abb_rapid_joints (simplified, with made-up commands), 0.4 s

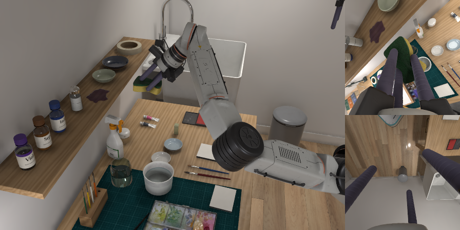R joints 164 30 49 72 78 156 145, 485 -240 608, 0 0 -100, 0 100 0, 116. L joints 149 62 57 84 -65 -113 -118, 646 581 479, 45 45 -77, 34 -88 -32, 36. Torso joints 606. Camera -304 1072 1075, 70 -44 -57, -52 -85 2
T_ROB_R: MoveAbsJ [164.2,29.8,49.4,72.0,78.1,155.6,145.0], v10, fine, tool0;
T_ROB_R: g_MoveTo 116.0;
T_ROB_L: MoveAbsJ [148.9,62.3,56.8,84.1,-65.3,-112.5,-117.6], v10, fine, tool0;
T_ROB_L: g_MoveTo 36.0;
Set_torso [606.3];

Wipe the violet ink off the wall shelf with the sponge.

T_ROB_R: MoveAbsJ [164.3,29.8,49.3,72.0,78.2,155.7,144.9], v10, fine, tool0;
T_ROB_L: MoveAbsJ [147.1,57.9,57.9,74.5,-65.5,-110.0,-123.7], v150, fine, tool0;
T_ROB_L: g_MoveTo 34.3;
